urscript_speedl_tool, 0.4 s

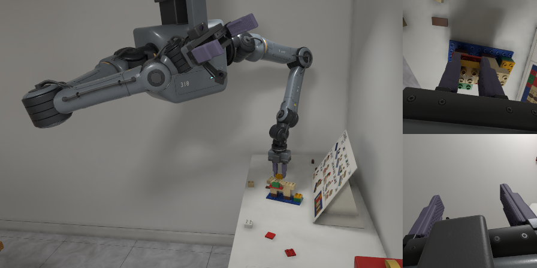R 58 40 656, 56 -23 -80, -71 36 -60, 94. L 301 740 1400, 0 100 0, 85 0 -52, 30. Base. Camera 848, -3 34 94, 100 10 0

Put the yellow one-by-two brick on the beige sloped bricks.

speedl(in_tool([0.000, 0.000, 0.000, 0.00, 0.00, 0.00]), a=5) # right
rq_move(0) # right
speedl(in_tool([-0.004, 0.000, 0.031, 0.00, 0.00, 0.00]), a=5) # left
rq_move(251) # left
set_base([0.000, 0.000, 0.000])
